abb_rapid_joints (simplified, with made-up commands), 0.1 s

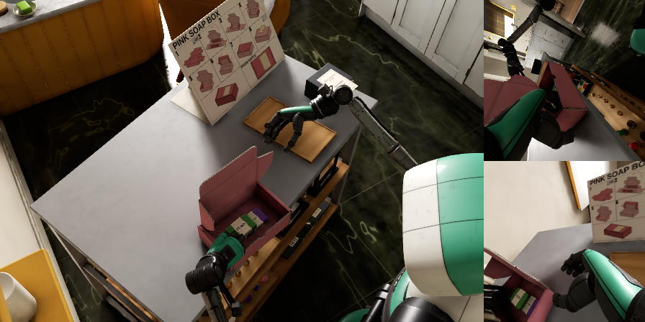R joints 35 30 4 93 74 -77 26, 588 -223 891, -7 83 -56, 100 2 -9, 47, tips 15 16 124, 21 77 125, 4 77 125, -12 79 121, -27 80 109. L joints 35 31 -23 106 68 -75 -77, 529 103 789, 45 -10 -89, 18 98 -2, 59, tips 15 -22 124, 21 -94 125, 4 -97 125, -13 -86 122, -27 -83 111. Torso joints 178. Base. Camera 172 475 1904, 36 -47 -81, -80 -60 -1
T_ROB_R: MoveAbsJ [34.8,29.6,4.3,93.4,73.9,-77.1,25.7], v10, fine, tool0;
T_ROB_R: g_MoveTo 46.6;
T_ROB_R: Set_thumb [14.8,15.7,124.4];
T_ROB_R: Set_index [20.7,77.2,125.5];
T_ROB_R: Set_middle [3.7,77.4,124.9];
T_ROB_R: Set_ring [-12.1,78.8,121.1];
T_ROB_R: Set_little [-27.4,80.3,109.3];
T_ROB_L: MoveAbsJ [34.7,31.2,-23.0,106.0,67.6,-75.5,-77.2], v10, fine, tool0;
T_ROB_L: g_MoveTo 58.7;
T_ROB_L: Set_thumb [15.0,-21.9,124.1];
T_ROB_L: Set_index [20.9,-94.3,125.2];
T_ROB_L: Set_middle [3.8,-96.8,125.2];
T_ROB_L: Set_ring [-12.6,-85.9,121.7];
T_ROB_L: Set_little [-26.5,-83.4,110.7];
Set_torso [178.1];
Set_base [0.0,0.0,0.0];

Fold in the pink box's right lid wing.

T_ROB_R: g_MoveTo 46.7;
T_ROB_R: Set_thumb [14.7,15.7,124.8];
T_ROB_R: Set_middle [4.2,77.5,125.1];
T_ROB_R: Set_ring [-12.1,78.7,121.1];
T_ROB_R: Set_little [-27.9,80.8,109.5];
T_ROB_L: MoveAbsJ [35.0,31.1,-23.6,106.2,66.7,-75.7,-76.6], v30, fine, tool0;
T_ROB_L: g_MoveTo 54.4;
T_ROB_L: Set_thumb [14.6,-22.5,124.4];
T_ROB_L: Set_index [20.9,-88.3,125.2];
T_ROB_L: Set_middle [3.8,-91.8,125.2];
T_ROB_L: Set_ring [-12.6,-80.9,121.7];
T_ROB_L: Set_little [-27.7,-86.1,108.7];
